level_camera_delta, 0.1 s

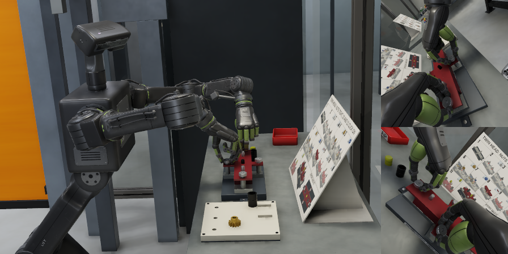R 78 614 1694, -1 100 0, 100 1 8, 16, tips 16 31 124, 24 62 125, 6 62 125, -10 40 60, -21 40 55. L 143 614 1814, -1 100 1, -2 -1 100, 16, tips 15 -32 124, 24 -65 125, 6 -63 125, -10 -40 62, -21 -39 57. Base. Camera 703, -2 28 96, 100 7 0

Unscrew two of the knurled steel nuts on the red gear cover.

R501499500501454499485t500518494i498489497m500491496r500500497l500500498 L500500499499453499485t502482494i498507498m500509496r500500497l501500498 B500500500
